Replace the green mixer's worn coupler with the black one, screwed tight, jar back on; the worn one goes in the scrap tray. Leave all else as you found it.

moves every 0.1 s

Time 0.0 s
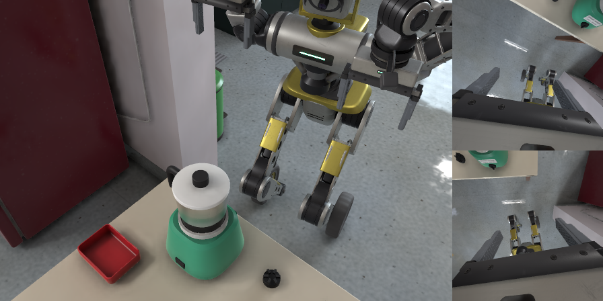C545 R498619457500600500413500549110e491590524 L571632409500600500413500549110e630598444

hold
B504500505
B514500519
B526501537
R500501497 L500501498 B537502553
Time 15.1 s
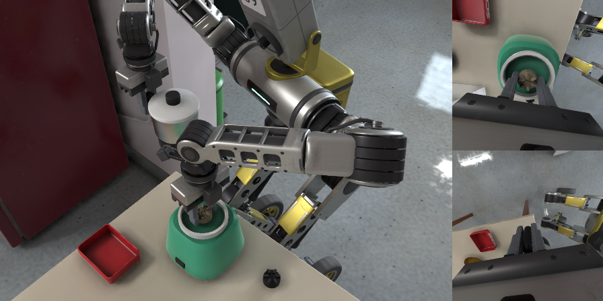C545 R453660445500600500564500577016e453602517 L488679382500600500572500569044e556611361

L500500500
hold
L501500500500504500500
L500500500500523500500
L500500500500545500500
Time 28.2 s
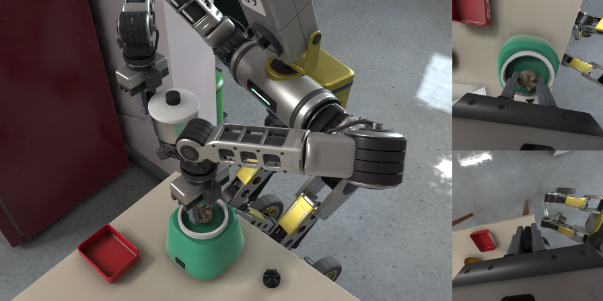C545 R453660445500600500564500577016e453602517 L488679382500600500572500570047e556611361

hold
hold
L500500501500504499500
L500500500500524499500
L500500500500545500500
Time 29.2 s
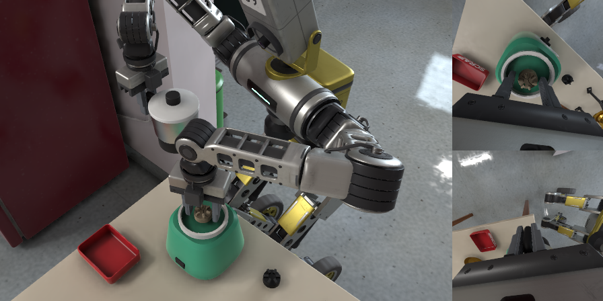C545 R453660445500600500564500577016e453602517 L488679382500600500592500461048e555619355

L500500500500557500500
L500500500500557500500
L500500500500557500500e498509495
L500500500501557500500
L500500500501557500500
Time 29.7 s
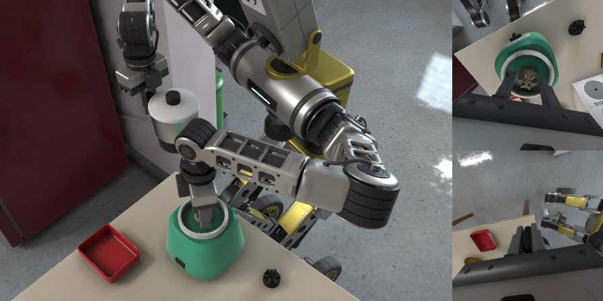C545 R453660445500600500564500577016e453602517 L488679382500600500512500401048e554624352

L500500500500557500500e498509497
L500500500500557500500
L500500501500557500500
L500500500501557500500e499506497
L500500500500557500500
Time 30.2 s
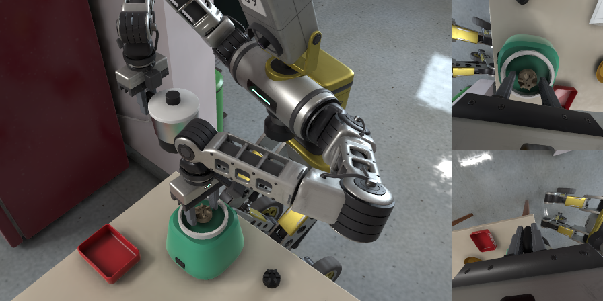C545 R453660445500600500564500577016e453602517 L488679382501600500420501440048e552629351

L500500500500557501500
L500500500500557500500
L500500500501557500500e498507498
L500500500500557500500
L501500500500557500500
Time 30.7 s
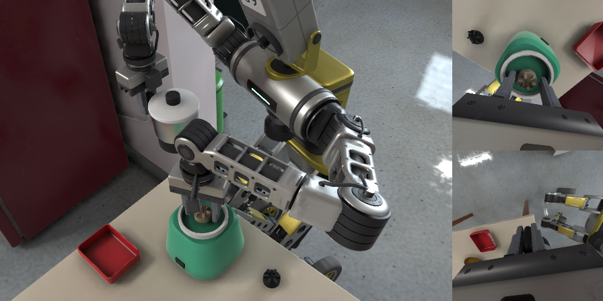C545 R453660445500600500564500577016e453602517 L488679382500600500408500539048e551633349

L500500500500557500500
L500500500500557500500e498506498
L500500500500557500500
L500500500500554500460
L500500500500534500460
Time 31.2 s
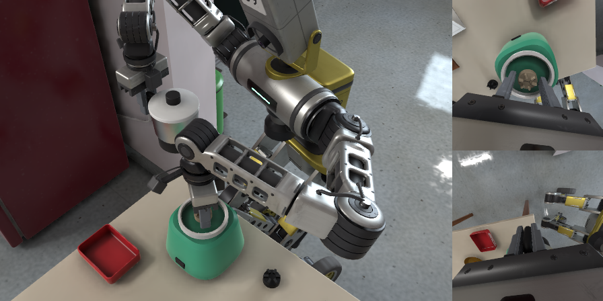C545 R453660445500600500564500577016e453602517 L488679382500600500486500599037e550638348

L500500500500513500463
hold
L500500500500496500500
L500500500500476500500e503494501
L500500500500455500500
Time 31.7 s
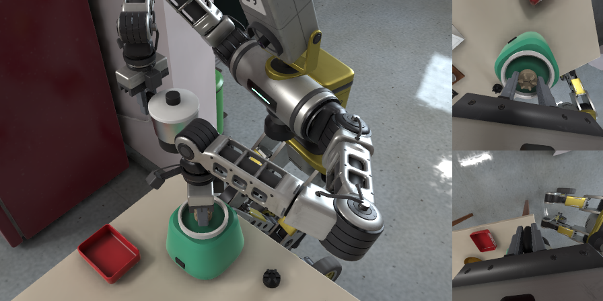C545 R453660445500600500564500577016e453602517 L488679382500600500484500599036e550637348

L500500500500445500500
L500500500500443500500e503492502
L500500500500443500500
L500500500500443500500
L500499500500443500500e503492502
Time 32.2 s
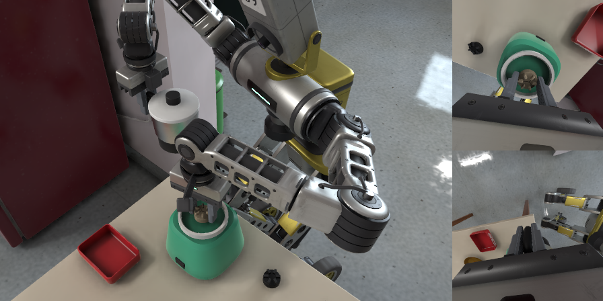C545 R453660445500600500564500577016e453602517 L488679382500600500407500537036e551634349

L500499500500443500500
L500499500500443500500
L499499500500443500500e502491503
L499499500500443500500
L499499500500442500500
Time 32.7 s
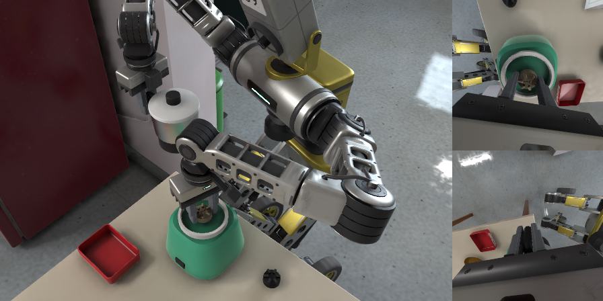C545 R453660445500600500564500577016e453602517 L488679382500600500421500438036e553629350

L499499500500442499500e501490504
L499499500500443499500
L499499500500443500500
L499499500500443500500e502489505
L499499500500443500500
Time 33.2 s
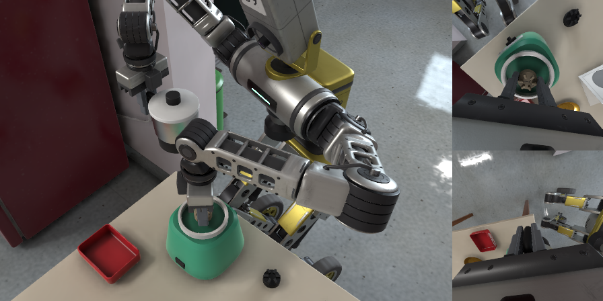C545 R453660445500600500564500577016e453602517 L488679382501600500514500401036e554624352

L499499500500443500500
L499499500499443500500e502488506
L499499500499442500500
L499499500499442500500
L499499499499443500500e501487508
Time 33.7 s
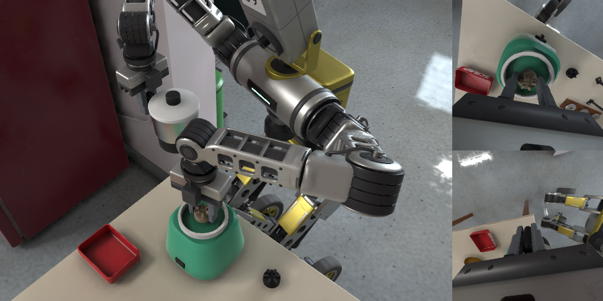C545 R453660445500600500564500577016e453602517 L488679382500600501593500464036e555619355

L499499499500443499500
L499499499500443499500
L499499499499443499500e501485511
L500499499499447499500
L500499499500466499500
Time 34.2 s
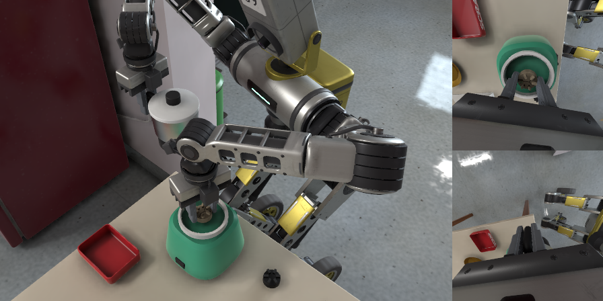C545 R453660445500600500564500577016e453602517 L488678382500600500580500560036e556612360

L500499499500487499500
hold
hold
L500499500500500500511
hold
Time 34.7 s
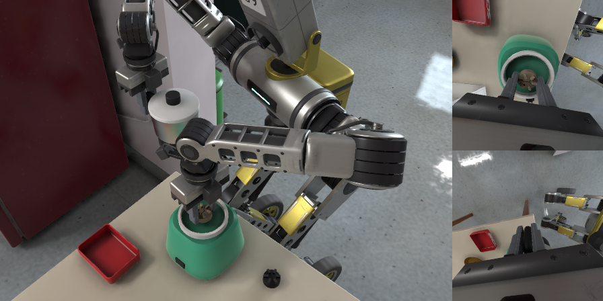C545 R453660445500600500564500577016e453602517 L488678382500600500572500570047e556611361

hold
hold
L500501500500504499500
L500501500500524500500
L500500500500545500500
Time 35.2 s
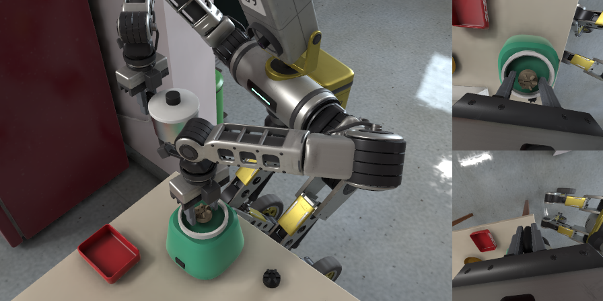C545 R453660445500600500564500577016e453602517 L488678382500600500581500559047e555612360

L501500500500555500500
L500500500500557500500e498511492
L500500500500557500500
L500500500500557500500
L500500500501557500500e499511494
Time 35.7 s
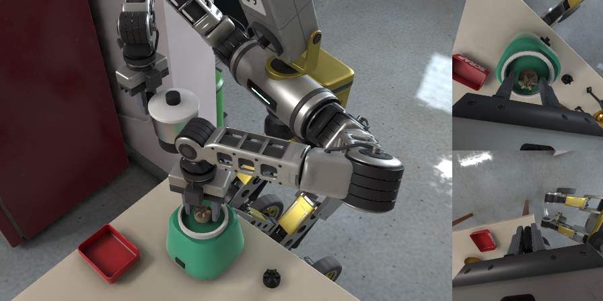C545 R453660445500600500564500577016e453602517 L488678382500600500592500461047e555619355

L500500500501557500500
L500500500500557500500
L500500500500557500500
L500500500500557500500e499508496
L500500500500557501500
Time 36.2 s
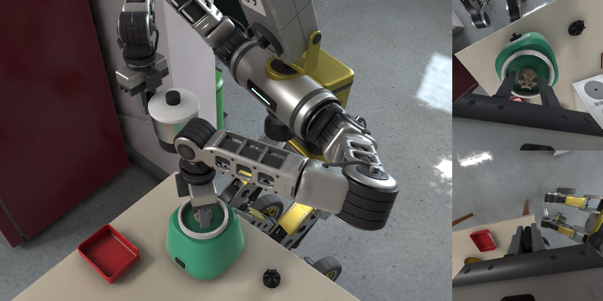C545 R453660445500600500564500577016e453602517 L488678382501600500512500401047e553624353

L501500500500557501500
L501501500500557500500e498508496
L500501500500557500500
L500500500500557500500
L500500500501557500500
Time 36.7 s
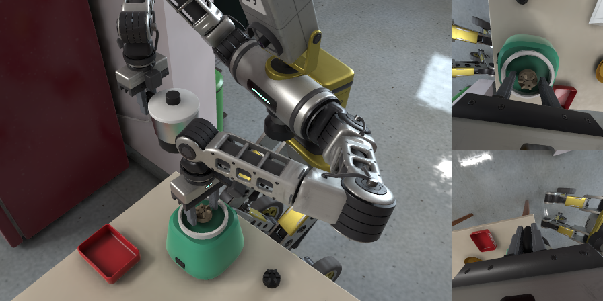C545 R453660445500600500564500577016e453602517 L488679382500600500420500440047e553629350

L500500500501557500500e497506499
L500500500500557500500
L500500500500553500460
L500500500500534500460
L500500500500513500460
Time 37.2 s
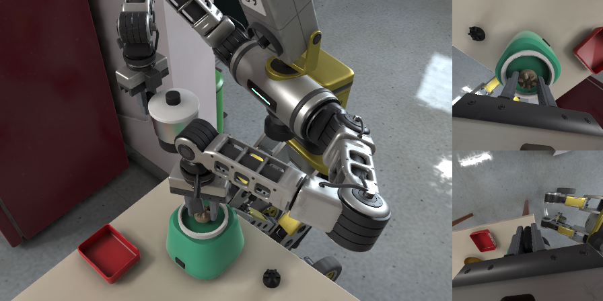C545 R453660445500600500564500577016e453602517 L488679382500600500403500526036e551633349

L500500500500502500490
L500500500500496500490
L500500500500476500490
L500500500500455500500e502491503
L499500500500445500500
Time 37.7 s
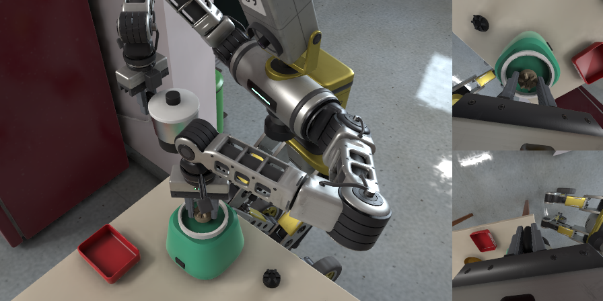C545 R453660445500600500564500577016e453602517 L488679382500600501400500495036e552632350

L499500500499443500500
L499500500499443500500
L500500500500443500500e502490504
L499500500500443500500
L499500500500443500500
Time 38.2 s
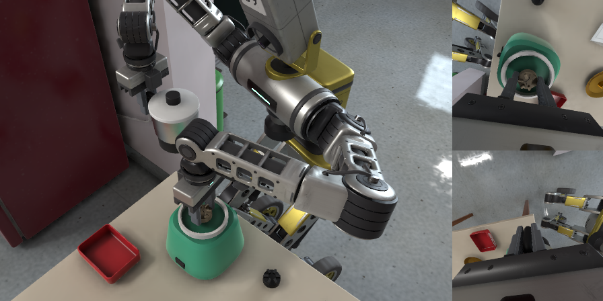C545 R453660445500600500564500577016e453602517 L488679382500600500454500411036e553627351

L499500500500443500500e502490505
L499500500500443500500
L499500500500443500500
L499500500500443499500
L499500500500443499500e501488506
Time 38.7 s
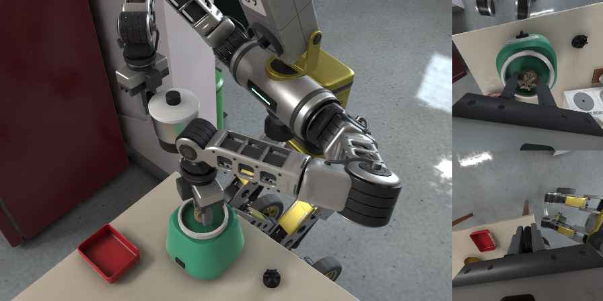C545 R453660445500600500564500577016e453602517 L488678382500600501553500415036e554623353

L499500500499443500500
L499500500499442500500
L499500500500442499500
L499500500500443499500e501486509
L499500500499443499500
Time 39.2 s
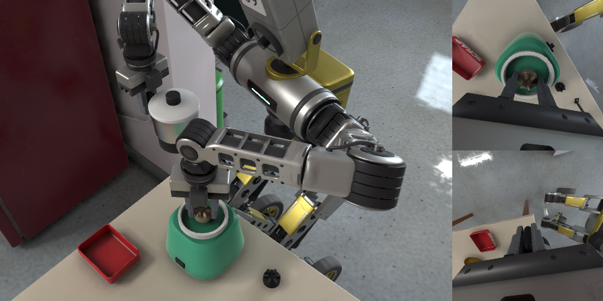C545 R453660445500600500564500577016e453602517 L488678382500600501600500504036e555616357

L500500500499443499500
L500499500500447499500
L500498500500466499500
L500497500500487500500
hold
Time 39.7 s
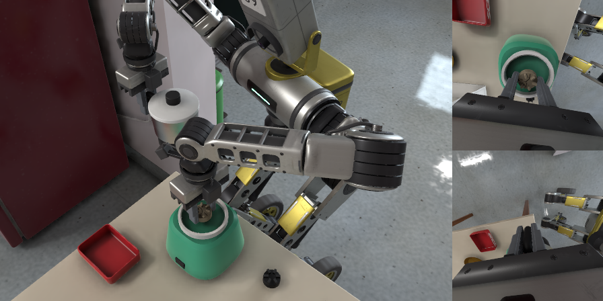C545 R453660445500600500564500577016e453602517 L488678382501600500572499569036e556612360

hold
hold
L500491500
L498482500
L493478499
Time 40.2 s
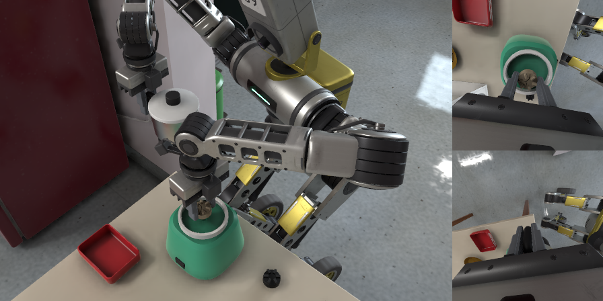C545 R453660445500600500564500577016e453602517 L488674382500600500572500569037e556611361

L485480498
L471486496
L459494495
L452500494
L450502494e456505516
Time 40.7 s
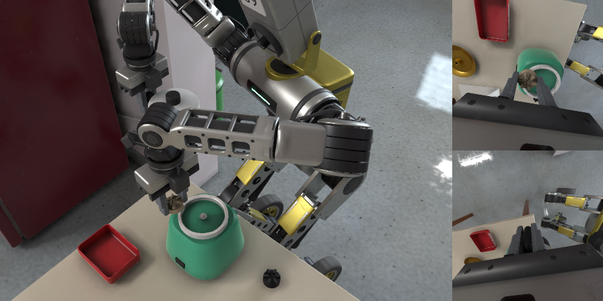C545 R453660445500600500564500577016e453602517 L471668380501600501572499569036e542610366

L450503493
L451504493
L455509494
L460515495
L467520495
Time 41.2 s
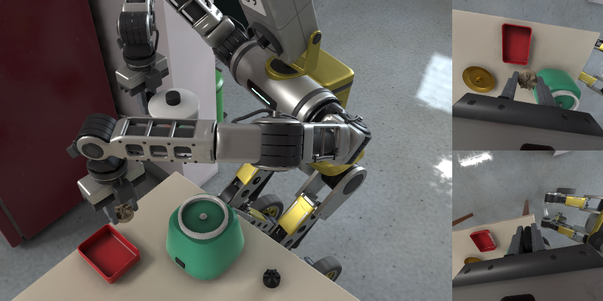C545 R453660445500600500564500577016e453602517 L447672376501600501572499569036e519618375

L472524496
L477529496
L481531497
L487527498
L492520499
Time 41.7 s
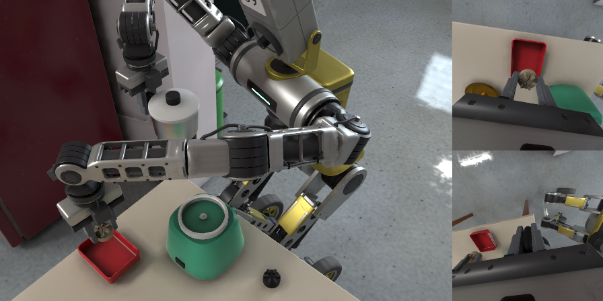C545 R453660445500600500564500577016e453602517 L436686374501600500572499569036e507630380

L496511499
hold
L500500500
hold
L500501500
L500508501
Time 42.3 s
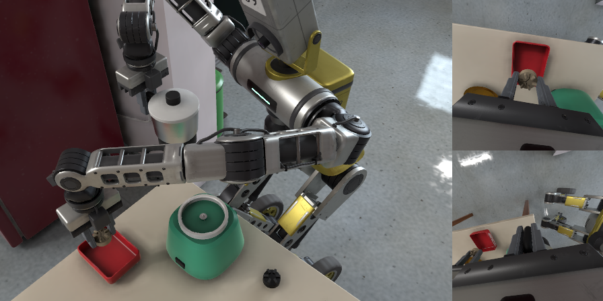C545 R453660445500600500564500577016e453602517 L434689374500600500572500569036e506632380

L500516501
L500523501
L500526501
L499528502
L499527501
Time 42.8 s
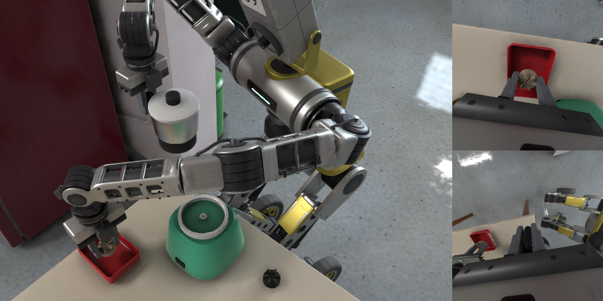C545 R453660445500600500564500577016e453602517 L434702375500600500572499569036e506637378

L500523501
L500518501500500500511
L500510501
hold
hold
hold
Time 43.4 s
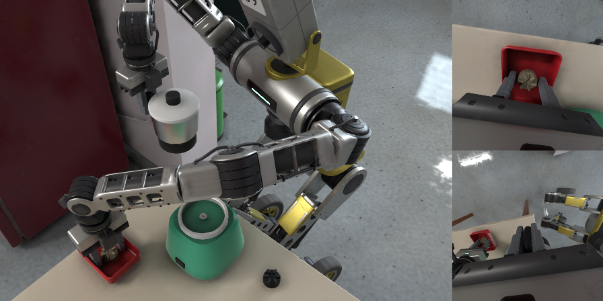C545 R453660445500600500564500577016e453602517 L434709375500600500572500569047e505640378

L500500500
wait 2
L500490500
L500478500
L500465500
L500459500
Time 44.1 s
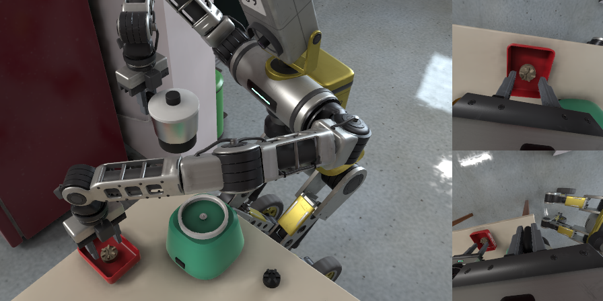C545 R453660445500600500564500577016e453602517 L434698375500600500572500569047e506637378

L500455500
L500455500
L503457500
L507461499
L515467497
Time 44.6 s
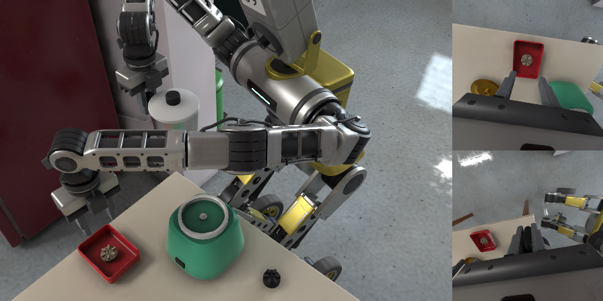C545 R453660445500600500564500577016e453602517 L436676375500600500572500569047e507628382

L524475495500500500503e525474486
L536485493
L546493492
L552498491
L554499491500500500503
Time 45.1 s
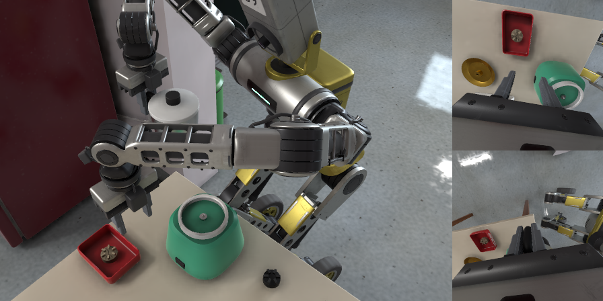C545 R453660445500600500564500577016e453602517 L458670371500600500572500569053e527615370

L555500491
L555500491
L554500490
L554500490500500499503
L555500490e552514483
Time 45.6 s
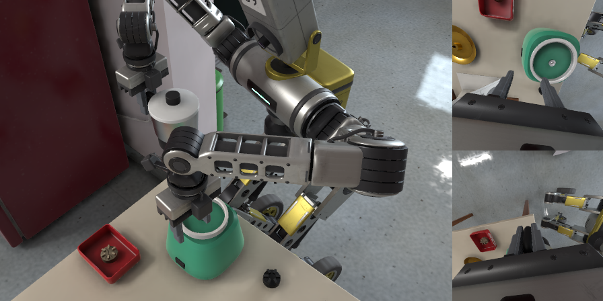C545 R453660445500600500564500577016e453602517 L487670367500600500572501569056e556613359

L555500491e552520484
L554501491e550527485
L552502490500500499504e548532487
L548508490
L542516492
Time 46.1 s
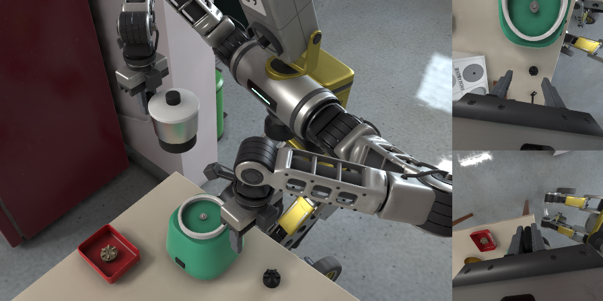C545 R453660445500600500564500577016e453602517 L514672363499600500572501569060e583628352

L533527494e529540494
L525535495
L518543496
L512545498
L508537499
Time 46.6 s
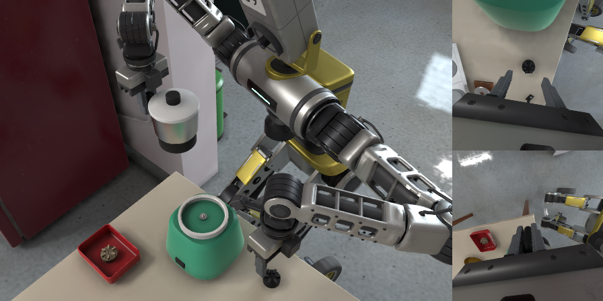C545 R453660445500600500564500577016e453602517 L525693361500600500572500569060e595646351

L505526499
L502513499
hold
hold
hold
L500508500
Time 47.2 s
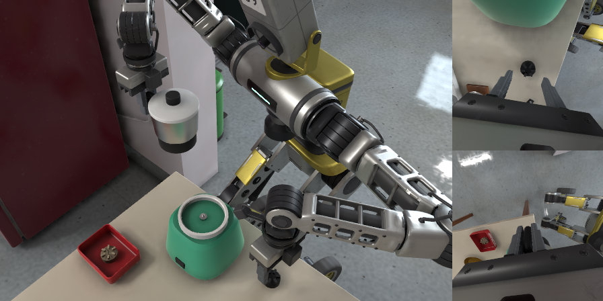C545 R453660445500600500564500577016e453602517 L526698361500600500572500569060e597650351

L500517501
L500522501
L500521500
L499520500e501508499
L499518501500500501500
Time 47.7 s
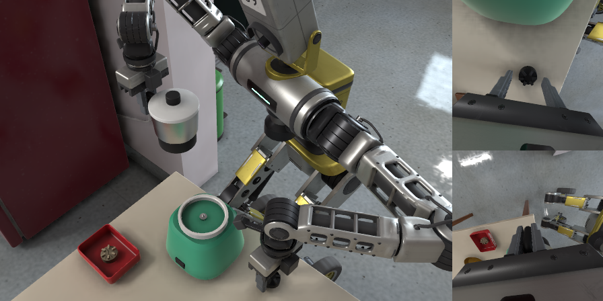C545 R453660445500600500564500577016e453602517 L525708361500600500572500569060e597652351

L500511500
L500503500
hold
L500501500500500500460
L500501500500500500460
